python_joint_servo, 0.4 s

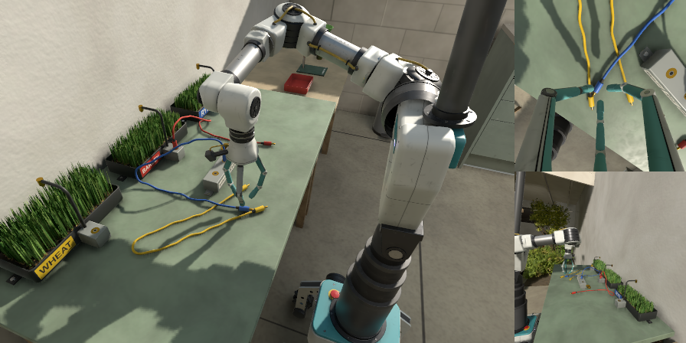R joints 112 20 -105 107 -78 77 -20, 417 43 50, -1 -1 -100, 23 -97 0, 30, tips 0 -22 199, 19 11 200, -19 11 200. Torso joints 273. Base. Camera 175 612 666, 26 -72 -65, -94 -35 2
arm.servo_j([1.962, 0.345, -1.838, 1.866, -1.354, 1.345, -0.344])
arm.gripper.move(0.030)
arm.move_thumb(0.000, -0.022, 0.199)
arm.move_index(0.019, 0.011, 0.200)
arm.move_middle(-0.019, 0.011, 0.200)
torso.move(0.273)
base.move(0.000, 0.000, 0.000)

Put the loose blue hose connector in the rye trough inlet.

arm.servo_j([1.928, 0.344, -1.864, 1.878, -1.409, 1.308, -0.316])
arm.gripper.move(0.031)
